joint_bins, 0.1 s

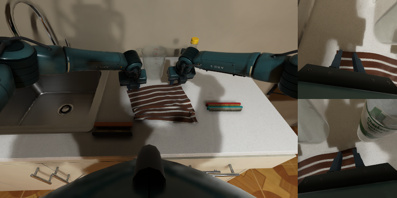R joints 84 23 -105 68 -107 53 46, 643 -132 936, 42 6 -90, 14 -99 0, 33. L joints 89 13 -112 70 -107 61 76, 605 75 935, 37 7 -93, 17 -99 -1, 32. Torso joints 476. Base. Head 0 48. Camera 108 0 1403, 67 0 -74, 0 -100 0

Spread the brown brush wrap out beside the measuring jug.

127 128 128 127 128 127 128 76 127 128 128 127 128 127 128 73 128 128 128 128 128 128
